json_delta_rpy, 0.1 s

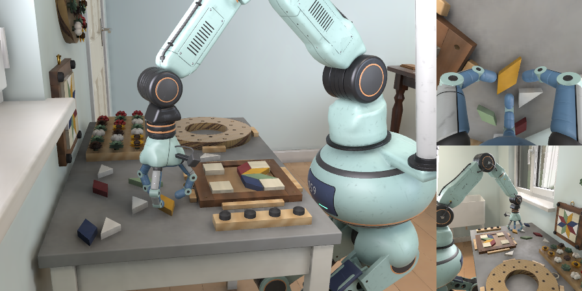R 469 108 18, -1 0 -100, 99 10 -1, 47, tips 0 -32 133, 28 16 133, -27 15 133. Base. Camera 597 993 443, -26 -91 -32, -96 27 1

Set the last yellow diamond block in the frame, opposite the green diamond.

{"arm": {"position": {"x": 0.0, "y": 0.0, "z": -3.0}, "grip": 0.34}}
